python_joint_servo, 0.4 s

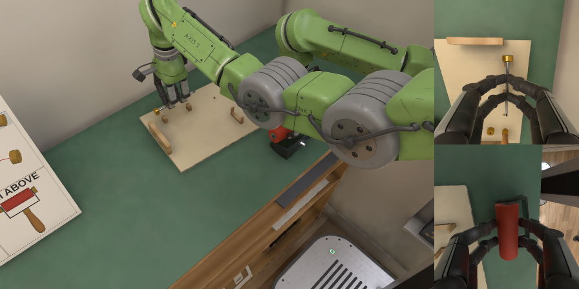R joints -32 -16 72 45 58 -136 -88, 402 41 62, -15 5 -99, -98 11 16, 31, tips 18 -21 145, 18 26 146, -18 26 146, -18 -21 146. L joints 1 41 15 43 42 -122 -146, 657 208 72, 0 0 -100, 99 -12 -1, 0, tips 19 5 145, 18 -5 144, -18 -4 144, -18 6 144. Torso joints 805. Base. Camera 118 552 712, 44 -41 -80, -67 -74 1
right.servo_j([-0.564, -0.271, 1.261, 0.778, 1.020, -2.376, -1.539])
right.gripper.move(0.031)
right.move_thumb(0.018, -0.021, 0.145)
right.move_index(0.018, 0.026, 0.146)
right.move_middle(-0.018, 0.026, 0.146)
right.move_ring(-0.018, -0.021, 0.146)
left.servo_j([0.015, 0.709, 0.257, 0.746, 0.725, -2.121, -2.551])
left.gripper.move(0.000)
left.move_thumb(0.019, 0.005, 0.145)
left.move_index(0.018, -0.005, 0.144)
left.move_middle(-0.018, -0.004, 0.144)
left.move_ring(-0.018, 0.006, 0.144)
torso.move(0.805)
base.move(0.000, 0.000, 0.000)

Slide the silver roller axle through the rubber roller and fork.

right.servo_j([-0.590, -0.401, 1.236, 0.976, 0.873, -2.231, -1.571])
right.gripper.move(0.016)
right.move_thumb(0.019, -0.004, 0.138)
right.move_index(0.018, -0.003, 0.136)
right.move_middle(-0.018, -0.003, 0.135)
right.move_ring(-0.018, 0.006, 0.133)
left.servo_j([0.015, 0.710, 0.256, 0.746, 0.723, -2.119, -2.551])
left.move_thumb(0.019, -0.011, 0.136)
left.move_index(0.018, 0.017, 0.132)
left.move_middle(-0.018, 0.015, 0.132)
left.move_ring(-0.018, -0.014, 0.132)
